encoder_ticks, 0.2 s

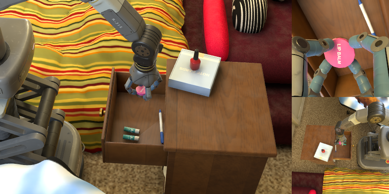R joints 3 57 83 17 44 54, 462 27 159, -3 20 -98, 35 -91 -20, 31, tips 0 -20 121, 24 0 122, 0 24 122, -26 0 123. Torso joints 47. Camera 499 -915 1126, -2 69 -73, 100 5 2
2077,2700,2987,2242,2547,2663,31,0,-20,121,24,0,122,0,24,122,-26,0,123,47

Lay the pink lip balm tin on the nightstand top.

2093,2718,2898,2232,2595,2769,16,0,-14,119,12,0,117,0,12,117,-12,0,117,47
